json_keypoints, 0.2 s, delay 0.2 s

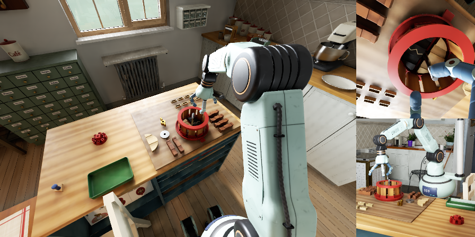R 524 -114 156, -2 11 -99, -18 98 11, 99, tips 0 -109 128, 28 16 132, -28 16 132. Base. Camera 50 184 664, 64 -22 -73, -33 -94 0
{"arm": {"points": [526.5, -126.4, 275.5, 534.6, -172.0, 149.8, 513.7, -55.4, 162.6], "thumb": [0.0, -108.8, 128.1], "index": [27.7, 15.9, 132.3], "middle": [-27.6, 16.0, 132.3]}, "base": [0.0, 0.0, 0.000]}

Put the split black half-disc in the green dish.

{"arm": {"points": [527.0, -127.9, 239.6, 535.7, -174.2, 113.8, 513.6, -56.3, 126.7], "thumb": [0.0, -111.5, 126.0], "index": [27.8, 16.0, 132.3], "middle": [-27.8, 16.0, 132.2]}, "base": [0.0, -0.1, 0.000]}
